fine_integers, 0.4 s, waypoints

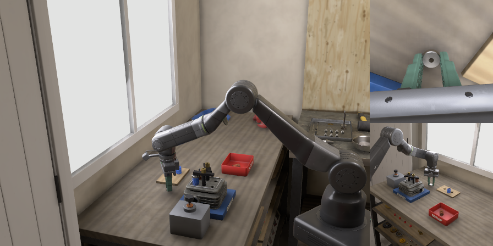R 617 372 30, 0 0 -100, 93 -38 0, 24. Base. Camera -633 1105 785, 79 -52 -31, -56 -83 -4
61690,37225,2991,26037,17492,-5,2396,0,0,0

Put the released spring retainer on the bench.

61799,37363,1320,26029,17498,36,0,6,4,0
